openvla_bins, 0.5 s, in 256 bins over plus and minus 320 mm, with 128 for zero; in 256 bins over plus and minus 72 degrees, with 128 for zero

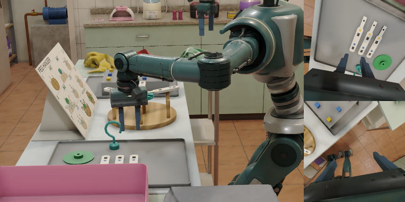R 238 -309 2203, 3 95 32, 43 -30 85, 110. L -67 78 1571, 4 95 32, -99 8 -12, 36. Base. Camera 697, -3 -95 -32

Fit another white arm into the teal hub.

128 128 128 128 128 128 255 131 158 112 128 140 132 84 128 128 128
